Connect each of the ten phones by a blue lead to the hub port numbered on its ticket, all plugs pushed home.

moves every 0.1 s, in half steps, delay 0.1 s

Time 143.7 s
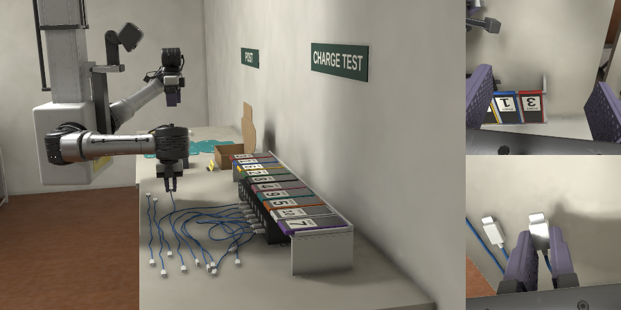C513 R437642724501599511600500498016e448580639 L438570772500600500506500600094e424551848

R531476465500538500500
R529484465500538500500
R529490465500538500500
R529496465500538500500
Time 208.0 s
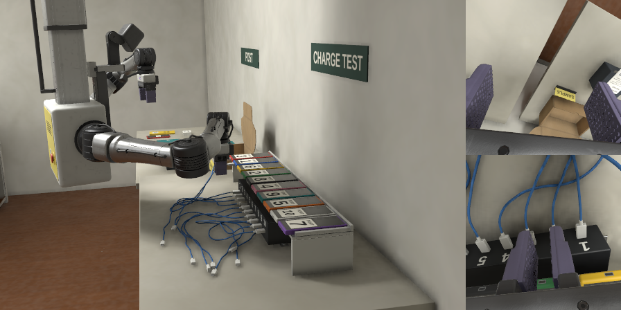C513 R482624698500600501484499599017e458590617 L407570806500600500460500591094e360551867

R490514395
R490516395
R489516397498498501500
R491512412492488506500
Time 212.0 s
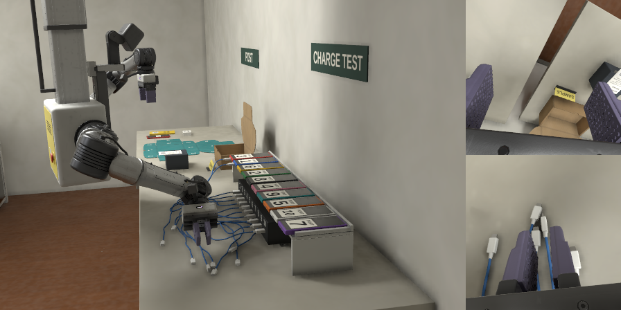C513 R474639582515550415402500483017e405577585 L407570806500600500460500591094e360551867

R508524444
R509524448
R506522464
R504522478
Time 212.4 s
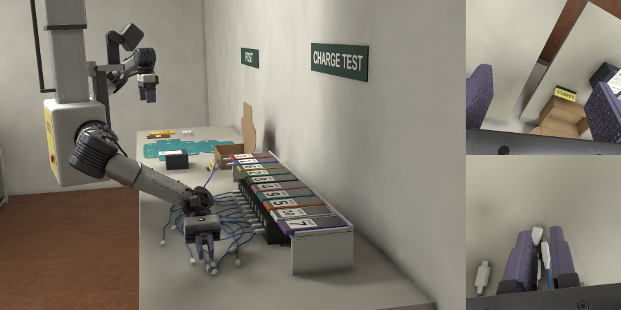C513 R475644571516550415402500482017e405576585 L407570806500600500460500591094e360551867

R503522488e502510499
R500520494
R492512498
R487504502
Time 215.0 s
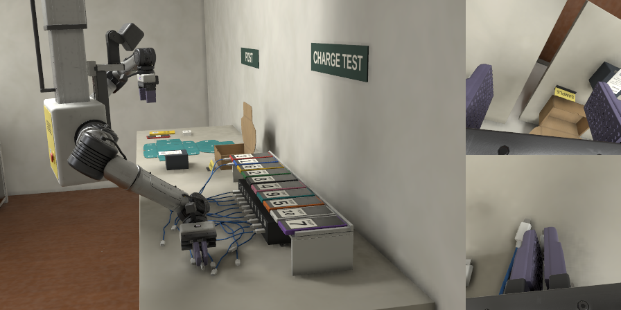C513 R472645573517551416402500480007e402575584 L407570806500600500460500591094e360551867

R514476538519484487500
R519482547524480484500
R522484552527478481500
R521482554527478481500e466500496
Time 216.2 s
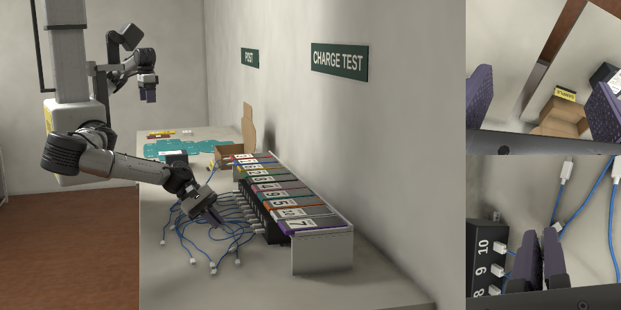C513 R484632606568566470428553455007e385575583 L407570806500600500460500591094e360551867

R519482556526478483500e488516498
R516484557526478483500
R514484556526478483500
R514484558527476481500
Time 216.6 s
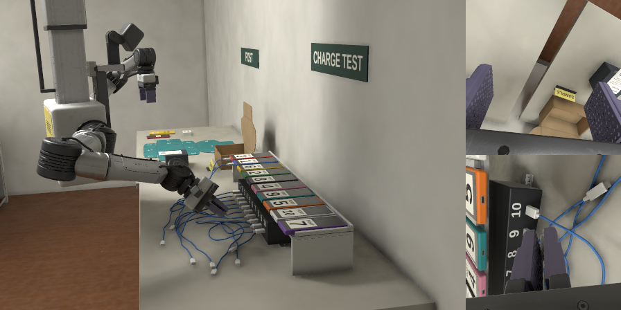C513 R488628618580560495444571457007e382578583 L407570806500600500460500591094e360551867

R514486565527478481500
R511486574524478482500
R510488593524480484500e526548497
R509490609524480484500e537562501 Le500500500
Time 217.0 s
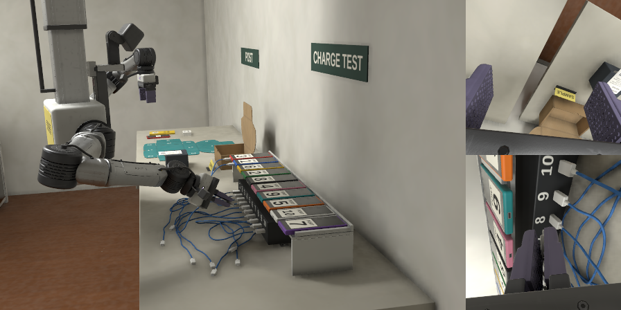C513 R491625634586547519462585464007e385586582 L407570806500600500460500591094e360551867

R507494617522480483500e549566504
R503498616522482483500
R499502615523482486500
R499500615523480486500
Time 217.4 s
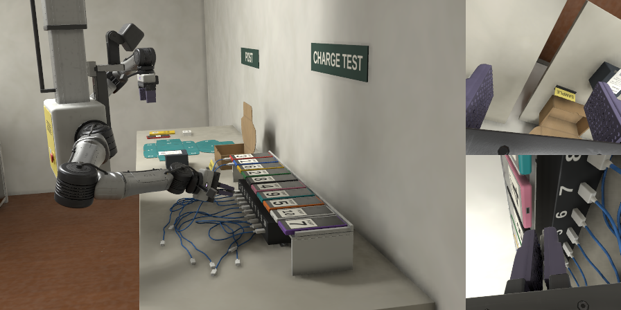C513 R492624659587532538477594475007e397599584 L407570806500600500460500591094e360551867

R499502616522480483500e592514521
R499502615521482485500e613476525
R498502612519482487500e640436542
R495500613519484487500
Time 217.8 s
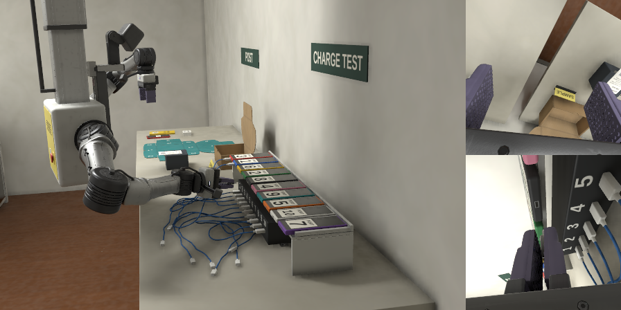C513 R492625684583515553490599488007e421595590 L407570806500600500460500591094e360551867

R491502614515488490500e658432587 Le500498500
R489502614511490493500e637470595
R488506605507492496500e605502590 Le500500500
R491504587507494498500e576520575 Le500500500
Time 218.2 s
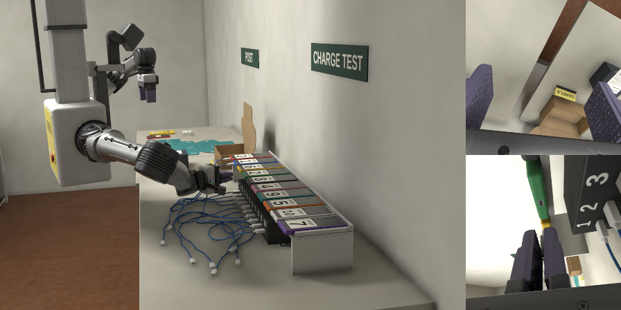C513 R490625708579503562498600497007e451587609 L407570806500600500460500591094e360551867

R494502563505496497500e547524552
R496500541e526522531
R497500518
R499500504
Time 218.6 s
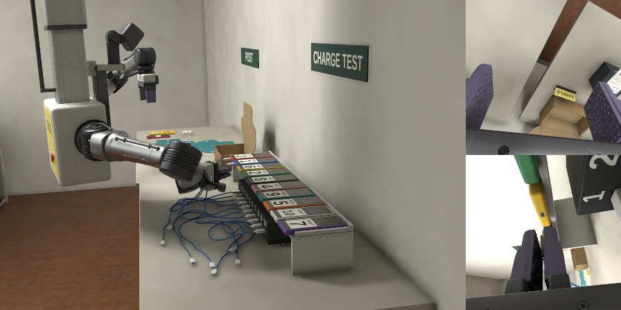C513 R489626720577501564500600500007e458591617 L407570806500600500460500591094e360551867

hold
hold
R512500503
R522500504502502499500
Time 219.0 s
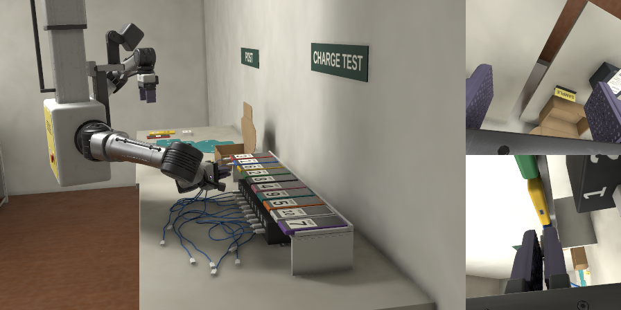C513 R489626721577501564500600500007e458591617 L407570806500600500460500591094e360551867

R524500505
R522500504500500500500
R520500504
R516500501
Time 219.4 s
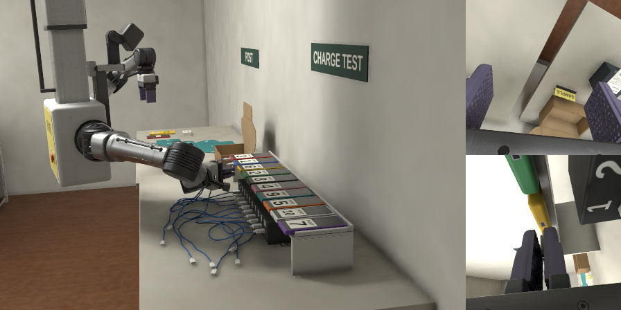C513 R494626722578500563500600500007e459591619 L407570806500600500460500591094e360551867

R515500500
R518500501
hold
hold
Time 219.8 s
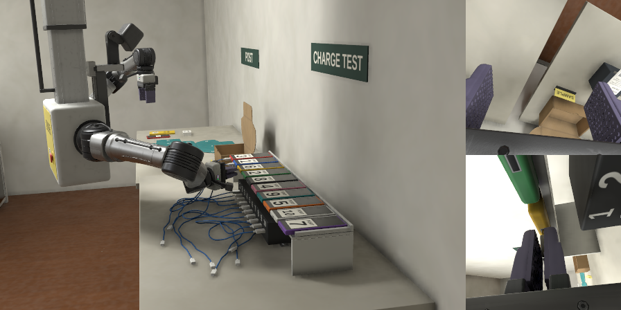C513 R495626722577500564500600500007e459591618 L406570806500600500460500591094e359551867

hold
R511498499
R504498499
R497498497
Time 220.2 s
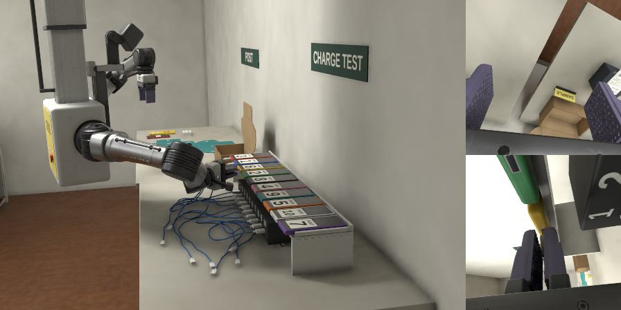C513 R495626722577500564500600500007e459591618 L406570806500600500460500591094e360551867

R491500495
hold
hold
hold
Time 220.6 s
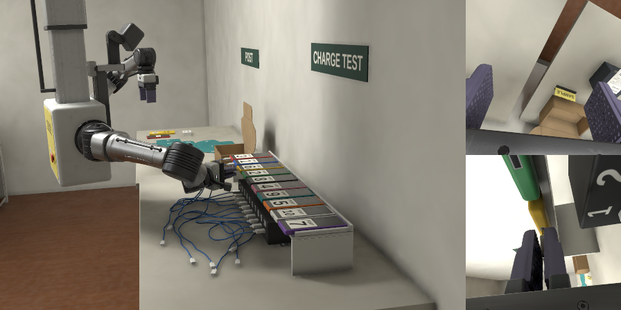C513 R494626721578500563500600500007e459591618 L407570806500600500460500591094e360551867

hold
R501500498
hold
R506500500
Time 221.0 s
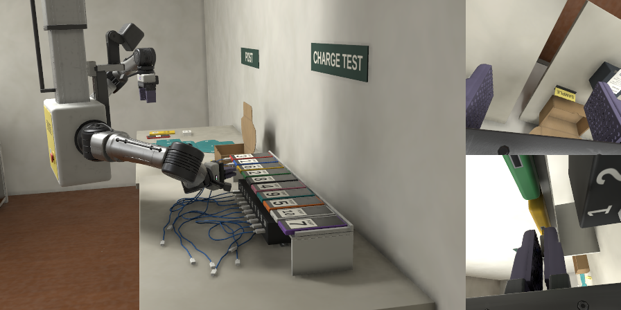C513 R494626721578500563500600500007e458591618 L407570806500600500460500591094e360551867

R514500502
R516498503
R516498503
R516498501
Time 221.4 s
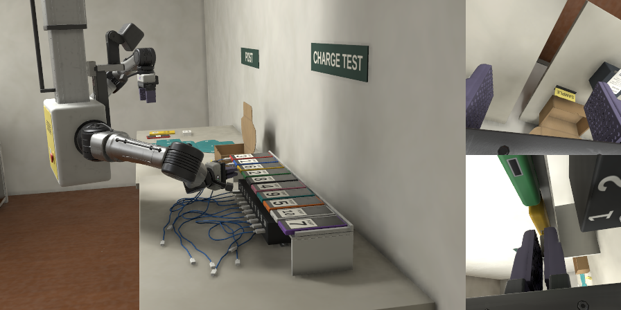C513 R495626721577500564500600500007e458591618 L406570806500600500460500591094e360551867

hold
hold
R518498501
R522500504e511490512
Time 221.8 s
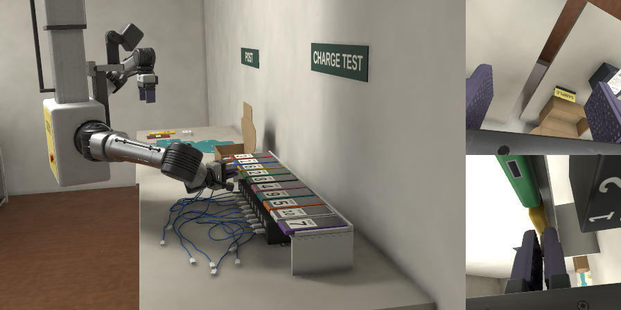C513 R495626722577500564500600500007e458591618 L406570806500600500460500591094e360551867

R525500506e511494514
R527498506e509498513
hold
R520498504
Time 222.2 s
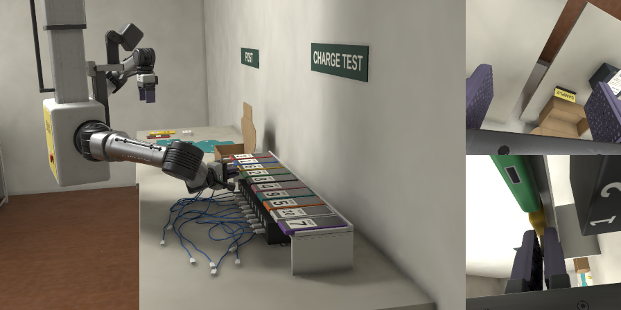C513 R496626722576500564500600501007e459590619 L406570806500600500460500591094e360551867

R510498501
R502498499
R501498498
hold
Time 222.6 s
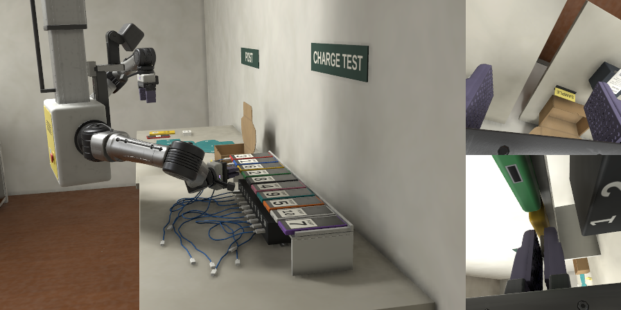C513 R496626722577500564500600500007e459590619 L407570806500600500460500591094e360551867

R501500498
hold
R500500500500500500514
hold
hold
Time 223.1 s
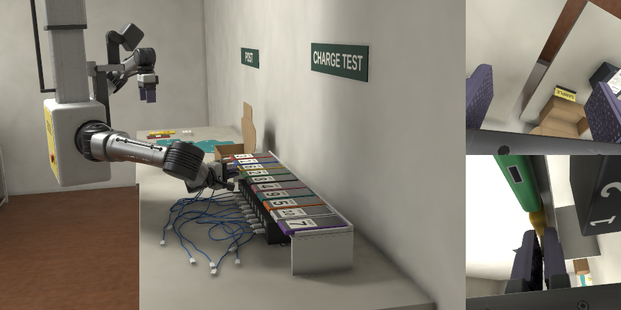C513 R496626722577500563500600500007e459590619 L407570806500600500460500591094e360551867

hold
hold
hold
R499500498
R496498484
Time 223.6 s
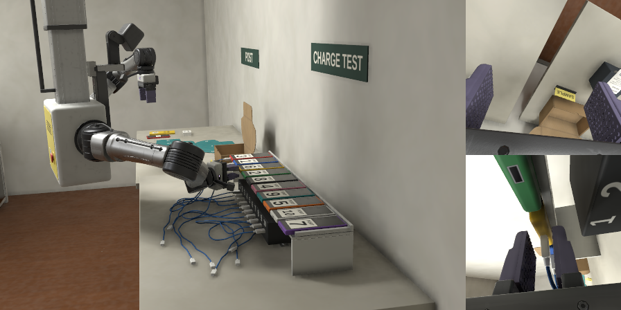C513 R496626722577500563500600500021e459590618 L407570806500600500460500591094e360551867

R495498469
R491498447501504504500
R491496426502508509500
R494494408503514518500
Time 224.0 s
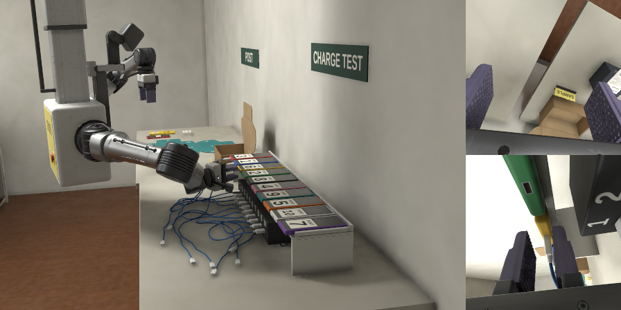C513 R495625713579502562497600500021e450590608 L407570806500600500460500591094e360551867

R497492399503518526500
R498492395504522530500
R500492396504522530500
R500492396503522532500
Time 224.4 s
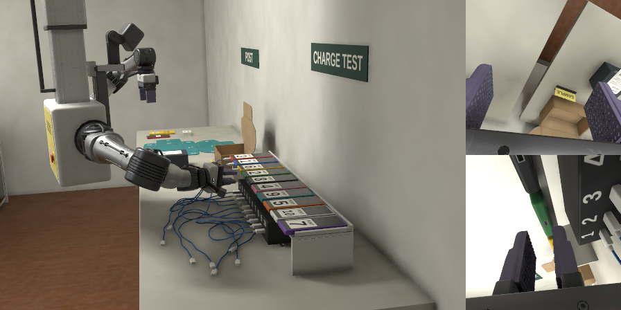C513 R494624691585516550479598505021e428590593 L407570806500600500460500591094e360551867

R498492393505522533500
R498494393505524531500
R498494395504524530500
R497492397503522532500
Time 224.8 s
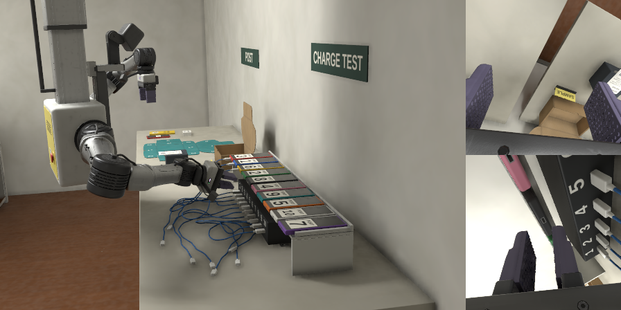C513 R494622668586535536458590513021e406590585 L407570806500600500460500591094e359551867

R495494396503522532500e429476485
R488496398503524532500
R480498406505524531500
R478502427509526526500
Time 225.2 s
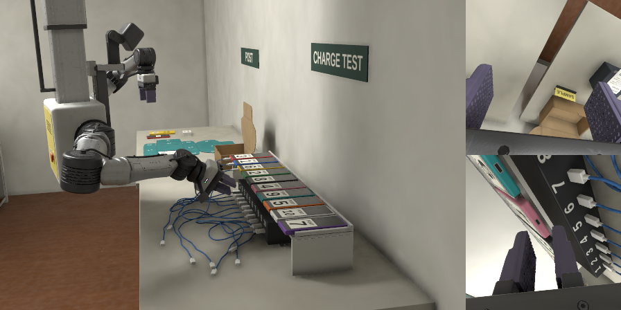C513 R492620646581554523441577524021e391583582 L407570806500600500460500591094e359551867

R478502448511530518500
R483504466514532510500
R487504475515534506500
R486502477517536507500
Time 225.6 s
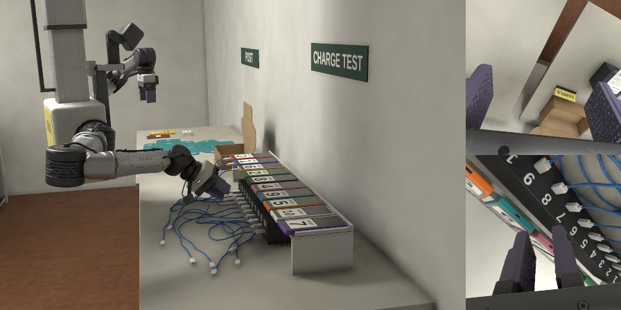C513 R488621635577562511440567544021e386583582 L407570806500600500460500591094e359551867

R484502476517536507500e488518498
R484504476515534506500
R483504480515534506500
R481502480515534506500
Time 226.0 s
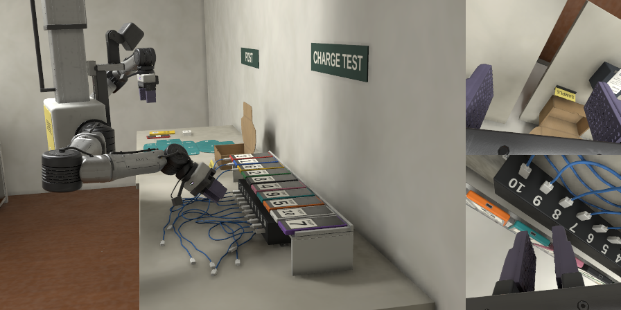C513 R484622630575566498451557566021e384585582 L407570806500600500460500591094e360550867

R481504480517534507500
R479504479517536507500
R479504481515536506500
R478504483515534505500e492512500
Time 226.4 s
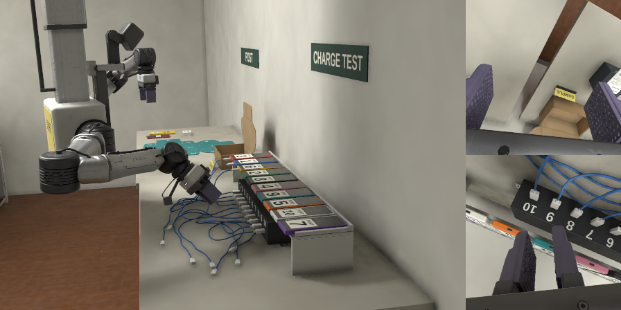C513 R480622625570570487469546583021e382586582 L407570806500600500460500591094e360551867

R476506482515534505500
R476506482515534506500
R476506482517534507500
R475508484517534507500
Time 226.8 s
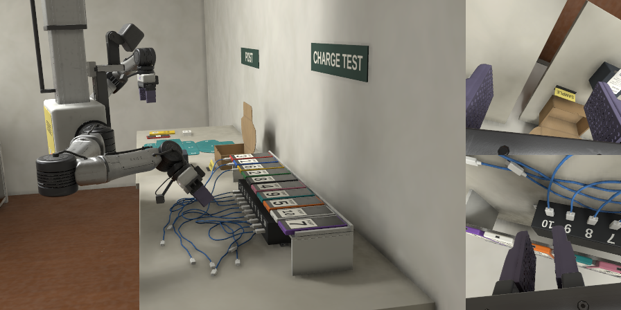C513 R475624622563575478490535593021e380588582 L407570806500600500460500591094e360551867

R475508486515534506500
R476508489515534506500e498508499
R476506491515534506500e498510499
R476506491517536507500e498506499
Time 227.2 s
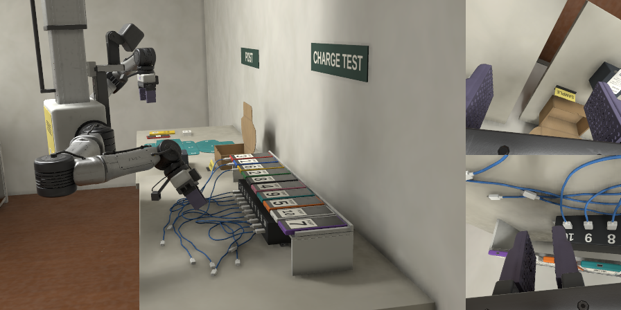C513 R469625619552581473514523596021e379589582 L407570806500600500460500591094e360551867

R475508493517536507500e498506499
R475510494515534506500
R475510494515534506500
R474510496517534507500
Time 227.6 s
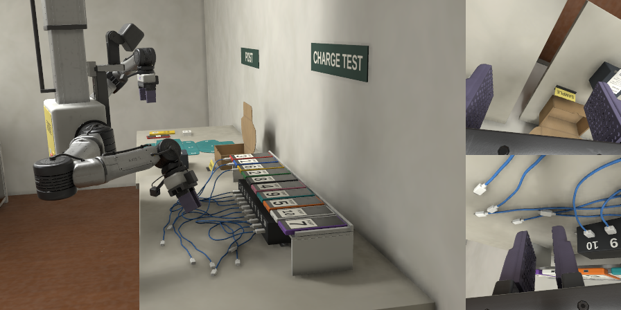C513 R464627617541586471538513592021e379590582 L407570806500600500460500591094e360551867

R474510496517534507500
R475510499515534506500e498512501
R475510501515534506500e498514501
R474510503517534507500
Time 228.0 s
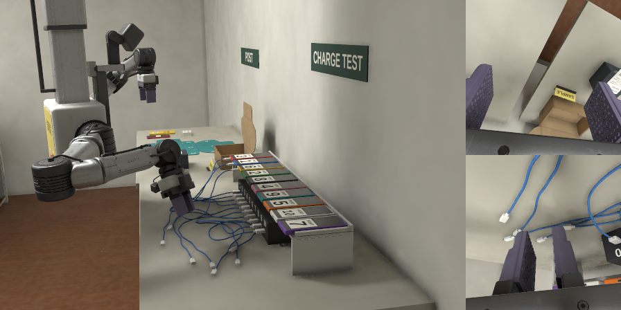C513 R458629617529592472560505580021e378592583 L407570806500600500460500591094e360551867

R472510502517536507500
R474510503515534505500
R475512505515534506500
R475512507517534507500
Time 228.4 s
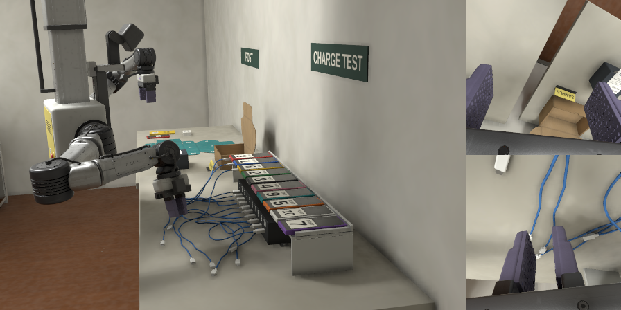C513 R452631617518596478579500562021e376592583 L407570806500600500460500591094e360551867

R474512509517534507500e491514503
R474512509515534506500
R474512511515534506500
R474512511517534507500
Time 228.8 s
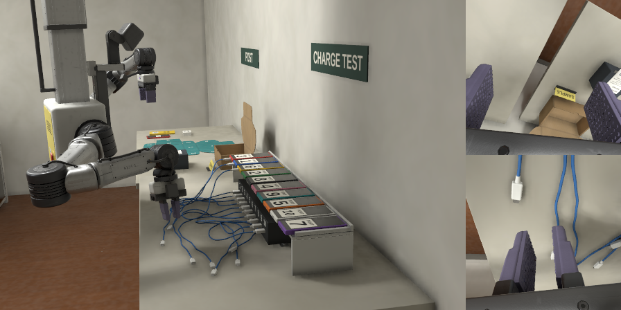C513 R447634619508599486592498539021e373595583 L407570806500600500460500591094e360551867

R474510509515534505500
R477510508513532504500
R481510509513526506500e486514504
R486506506509520505500
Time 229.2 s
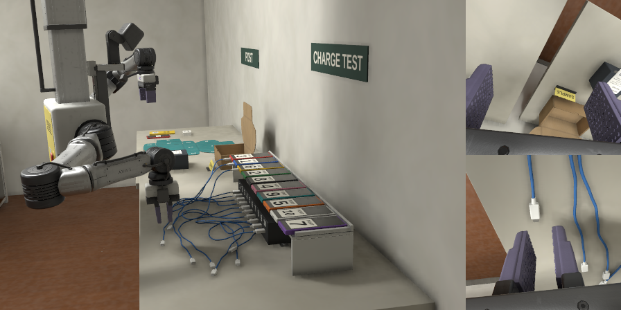C513 R441636621502600496599499515021e369596584 L407570806500600500460500591094e359551867

R491504503506512502500
R496502501504506501500
R500500500
hold
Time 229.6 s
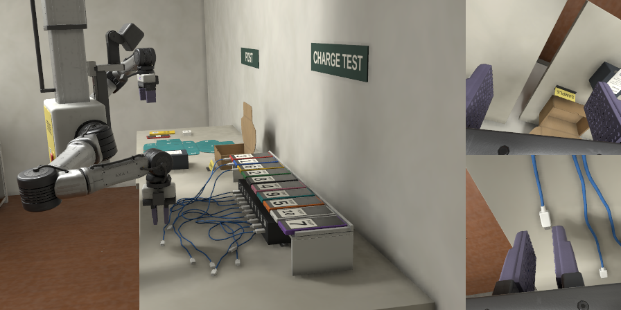C513 R440637622500600500600500507021e367597584 L407570806500600500460500591094e360551867

hold
R500512500
R500528500
R500542500
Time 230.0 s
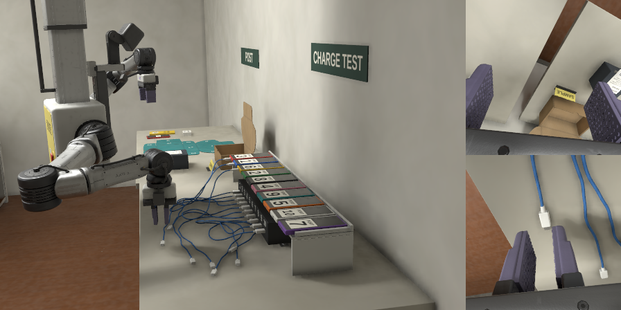C513 R440639622500600500600500507021e367597584 L407570806500600500460500591094e360551867

R501550502e500508500
R501548502e502512501
R500540500
R500532500
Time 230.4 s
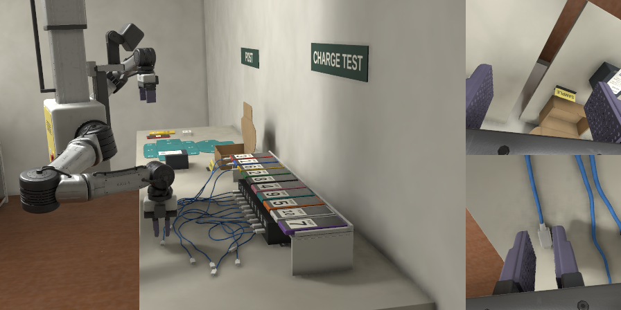C513 R440649622500600500600500507021e368598585 L407570806500600500460500591094e360551867

R500524500
R500514500
hold
hold
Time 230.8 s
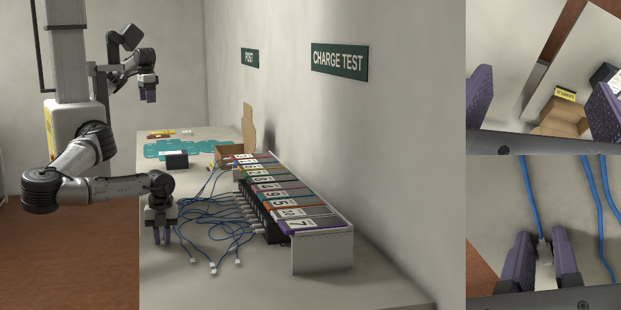C513 R440654622500600500600500507021e368598584 L407570806500600500460500591094e360551867

R500498500500500500479
hold
hold
hold
hold
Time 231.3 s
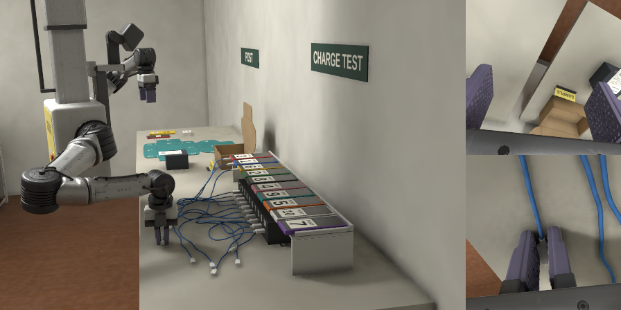C513 R440653622500600500600500507012e368598584 L407570806500600500460500591094e360551867

hold
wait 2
R500488500
R499472502500498500500
R505460506500492500500e504502499
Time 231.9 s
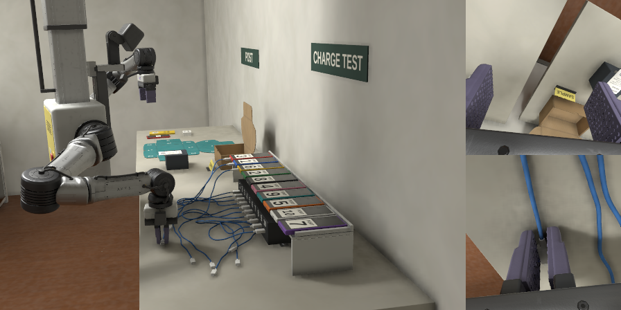C513 R440650622500600500600500508012e368598584 L407570806500600500460500591094e360551867

R512456514500484500500
R524454524500476500500
R533452531500468500500
R536454534500464500500
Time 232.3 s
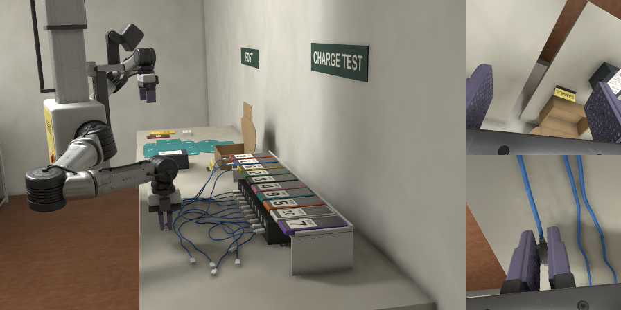C513 R444640627500600500597500525012e376596583 L407570806500600500460500591094e360551867

R537456536500464500500e566492495
R538458541500464500500e573496499
R539462545500464500500
R536468548500464500500
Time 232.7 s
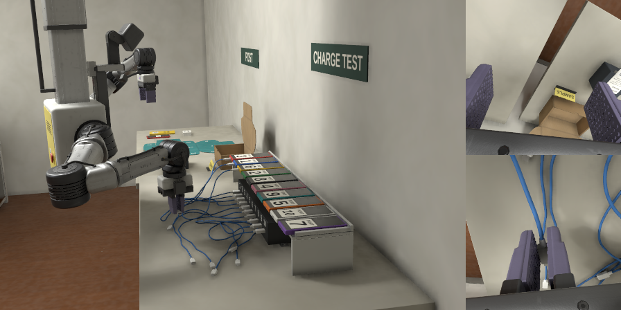C513 R452631636500600500586500550012e391594583 L407570806500600500460500591094e360551867

R533474550500464500500
R531480549500464500500
R529482550500464500500
R528486554502464501500
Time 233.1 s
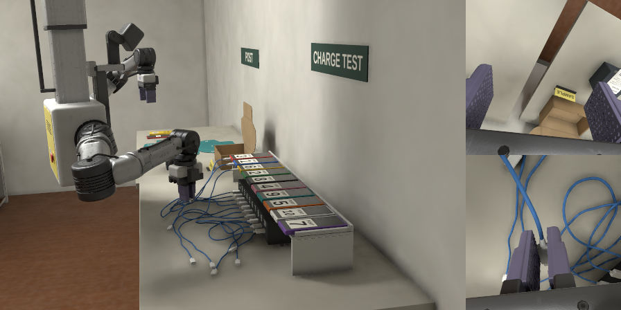C513 R459626647500600499570501572012e407591585 L407570806500600500460500591094e360551867

R529488557502464501500
R528490559500464500500
R530492561501464498500
R530494561501464498500
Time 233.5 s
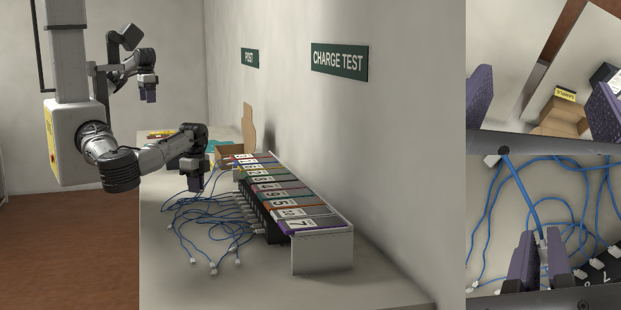C513 R466624659500600500547500588012e423587590 L407570806500600500460500591094e360551867

R528494559500464500500
R529494557500464500500
R530494553500464500500
R534496554500464500500
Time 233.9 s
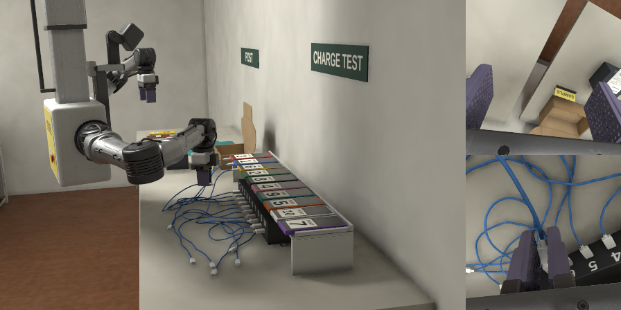C513 R472623672500600499522500598012e437584598 L407570806500600500460500591094e360551867

R540498556500464500500
R546502555500464500500e555482546
R550506550500464500500
R546506543501470498500
